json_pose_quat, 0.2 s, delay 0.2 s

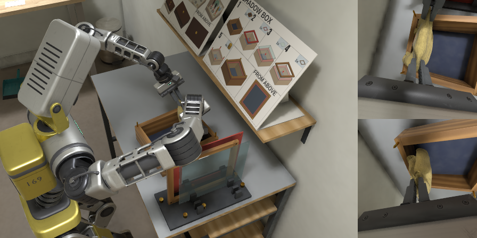R 545 -50 985, 32 38 -87, -94 2 -34, 7. L 548 64 986, 30 -40 -87, -94 2 -34, 8. Base. Camera -13 -798 1945, 38 58 -72, 84 -54 0
{"right": {"position": [0.545, -0.050, 0.985], "rotation": [0.257, -0.698, 0.668, 0.015], "gripper": 0.007}, "left": {"position": [0.548, 0.064, 0.986], "rotation": [0.022, 0.651, -0.714, 0.258], "gripper": 0.008}, "base": [0.000, 0.000, 0.000]}

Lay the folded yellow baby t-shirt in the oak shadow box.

{"right": {"position": [0.529, -0.050, 0.966], "rotation": [0.236, -0.697, 0.676, 0.040], "gripper": 0.005}, "left": {"position": [0.532, 0.065, 0.966], "rotation": [0.045, 0.655, -0.715, 0.239], "gripper": 0.004}}
